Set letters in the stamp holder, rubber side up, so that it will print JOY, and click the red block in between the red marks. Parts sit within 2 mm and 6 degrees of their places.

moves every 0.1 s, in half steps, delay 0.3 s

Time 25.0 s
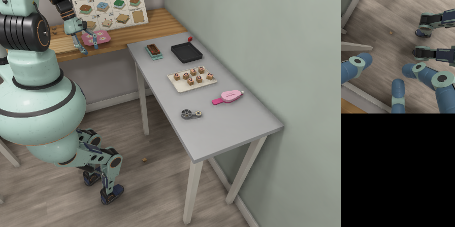C547 R398643486530593481413518454032t500456647i512507647m488507647e388505466

R545528494504516502500
R567542492506528502500
R583552489508538505500
R593564488510548505500
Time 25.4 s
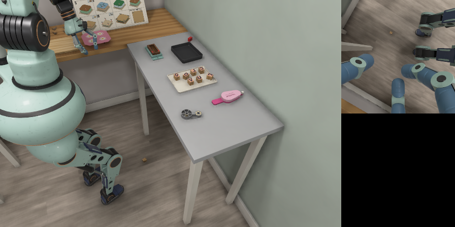C547 R401645486528594480411518458031t500457647i512507647m488507647e391506468

R596572486514558503500
R581586489516566501500
R563598491516568501500
R539592495514560499500
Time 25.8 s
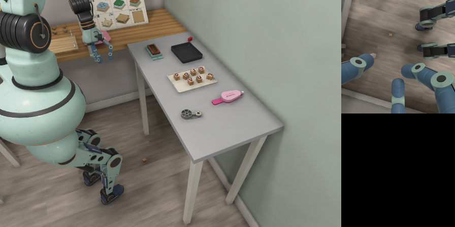C547 R419658484518596478402516488031t500457647i512507647m488507647e408516475

R520580498514552497500
R512572497512548495500
R508562499510542495500
R504556500508540497500
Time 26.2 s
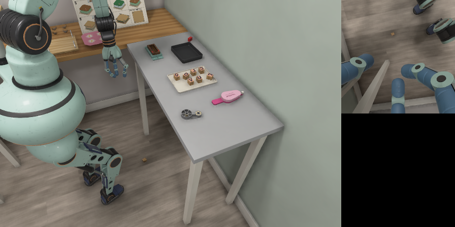C547 R430678482508598483408513537031t500457647i511507647m489507647e424533483

R502552500508536497500
R502550500508534495500
R502552500508538495500
R502564502509546493500
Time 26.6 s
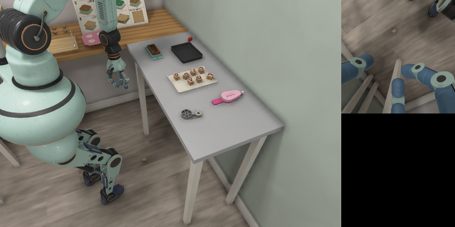C547 R432692482505599488425512565031t500457647i511507647m489507647e430545488

R500580502511554491500
R500590502511560489500
R502604500509570485500
R504616498509578483500
